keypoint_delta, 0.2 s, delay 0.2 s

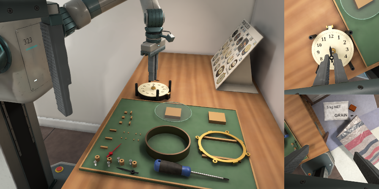R -157 159 215, 0 100 0, -74 0 -68, 128. L 47 424 938, 0 100 1, -54 0 -84, 12. Base. Camera 508, 0 48 88, 100 0 0

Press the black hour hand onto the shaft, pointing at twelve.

R500500500 L503522494506500507493501488 B500500500
